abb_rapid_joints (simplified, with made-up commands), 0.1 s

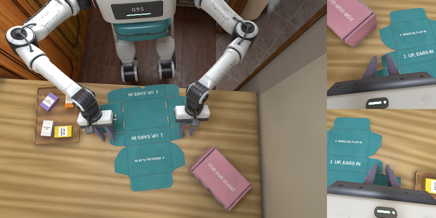R joints 111 35 -110 85 -88 64 -127, 631 -181 42, 42 8 -90, -3 -99 -11, 32. L joints 99 33 -92 81 -97 72 -131, 642 158 42, 42 -11 -90, -3 -99 11, 32. Torso joints 207. Base. Camera 736 45 983, -22 3 -98, 9 100 1
T_ROB_R: MoveAbsJ [110.6,35.1,-109.6,84.6,-88.3,63.9,-126.7], v10, fine, tool0;
T_ROB_R: g_MoveTo 31.5;
T_ROB_L: MoveAbsJ [99.1,33.3,-92.5,80.9,-97.5,72.1,-130.7], v10, fine, tool0;
T_ROB_L: g_MoveTo 31.9;
Set_torso [206.7];
Set_base [0.0,0.0,0.0];

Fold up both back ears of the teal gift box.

T_ROB_R: MoveAbsJ [109.4,35.1,-109.6,84.0,-88.6,62.8,-128.1], v50, fine, tool0;
T_ROB_L: MoveAbsJ [98.4,33.4,-93.0,82.0,-98.6,71.6,-128.5], v60, fine, tool0;
Set_base [-0.1,0.0,0.0];
